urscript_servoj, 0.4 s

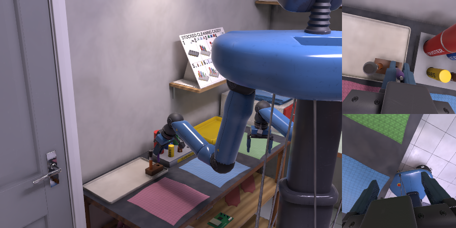R joints -32 30 73 0 -102 32, 527 69 92, 0 0 -100, 0 -100 0, 94. L joints 43 6 104 -7 -81 12, 425 571 106, 28 42 -86, 83 -56 0, 16. Torso joints 717. Base. Camera -1204 334 938, 93 10 -36, 11 -99 0
servoj([-0.5669, 0.5181, 1.2656, -0.0001, -1.7840, 0.5670]) # right
rq_move(0) # right
servoj([0.7496, 0.1030, 1.8198, -0.1157, -1.4072, 0.2162]) # left
rq_move(212) # left
set_torso([0.717])
set_base([0.000, 0.000, 0.0000])

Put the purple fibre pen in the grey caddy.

servoj([0.6213, 0.0871, 1.9039, -0.1776, -1.4942, 0.3250]) # left
rq_move(254) # left
set_base([0.000, 0.000, -0.0003])
